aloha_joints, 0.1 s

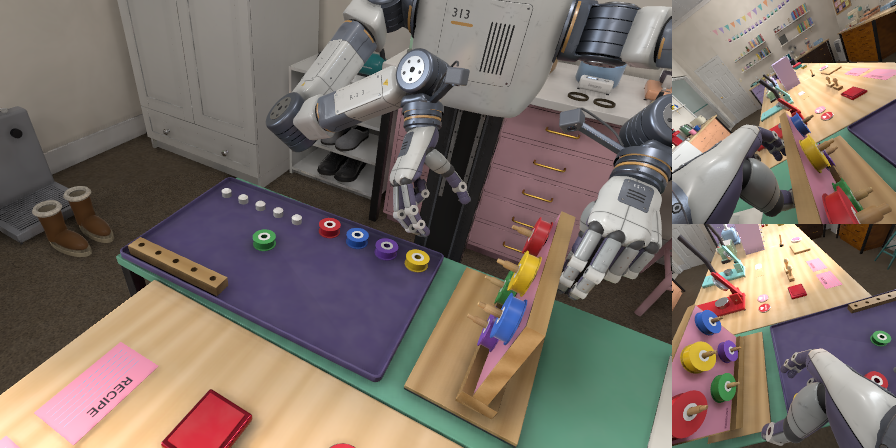R joints 49 17 -56 120 30 -99 122, 490 51 136, 9 69 -72, 80 -48 -36, 76, tips 15 1 125, 24 92 126, 6 92 126, -10 40 66, -21 39 59. L joints 110 63 -119 119 40 -43 81, 587 237 163, 28 -16 -95, -96 4 -29, 46, tips 15 -16 124, 23 -78 125, 7 -77 125, -10 -40 66, -21 -39 59. Torso joints 646. Base. Camera 1086 122 535, -73 -31 -60, -43 90 6
[1.917, 1.107, -2.084, 2.073, 0.693, -0.757, 1.414, 0.48, 0.015, -0.016, 0.124, 0.023, -0.078, 0.125, 0.007, -0.077, 0.125, -0.010, -0.040, 0.066, -0.021, -0.039, 0.059, 0.860, 0.298, -0.974, 2.100, 0.521, -1.728, 2.123, 0.79, 0.015, 0.001, 0.125, 0.024, 0.092, 0.126, 0.006, 0.092, 0.126, -0.010, 0.040, 0.066, -0.021, 0.039, 0.059, 0.646, 0.000, 0.000, 0.000]

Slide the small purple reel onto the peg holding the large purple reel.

[1.917, 1.107, -2.085, 2.073, 0.694, -0.756, 1.413, 0.48, 0.015, -0.015, 0.125, 0.024, -0.077, 0.125, 0.007, -0.077, 0.125, -0.010, -0.040, 0.066, -0.021, -0.039, 0.059, 0.935, 0.283, -1.033, 2.075, 0.541, -1.880, 2.107, 0.79, 0.015, 0.002, 0.125, 0.024, 0.092, 0.125, 0.006, 0.093, 0.126, -0.010, 0.040, 0.066, -0.021, 0.039, 0.059, 0.645, 0.000, 0.000, 0.000]
